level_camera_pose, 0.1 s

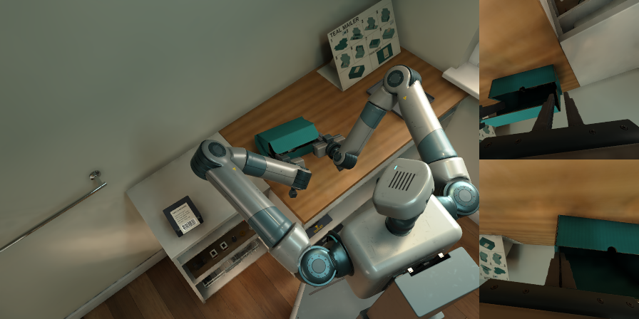R 201 1359 1011, -36 42 83, -92 -3 -38, 2. L 25 1312 854, -32 61 72, -94 -8 -34, 24. Base. Camera 1455, -7 84 55, 100 9 0
R550840503464542583408497462002 L506828463468561572406492466024 B500500500

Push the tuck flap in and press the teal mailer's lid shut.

R550840503464543583408497462000 L508817461480577560404474502024
